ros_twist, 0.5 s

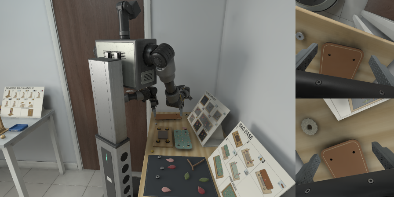R 552 -123 69, 5 -3 -100, -84 -54 -2, 108. L 415 65 61, 7 -7 -99, 75 66 0, 108. Base. Camera -704 -806 714, 72 61 -34, 64 -77 -2

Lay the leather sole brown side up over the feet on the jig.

right_twist: {linear: {x: 0.029, y: 0.008, z: -0.038}, angular: {x: -0.02, y: 0.04, z: 0.19}}
right_gripper: {position: 0.108}
left_twist: {linear: {x: 0.001, y: -0.002, z: -0.020}, angular: {x: -0.01, y: 0.00, z: -0.01}}
left_gripper: {position: 0.108}
cmd_vel: {linear: {x: 0.000, y: 0.000}, angular: {z: 0.000}}
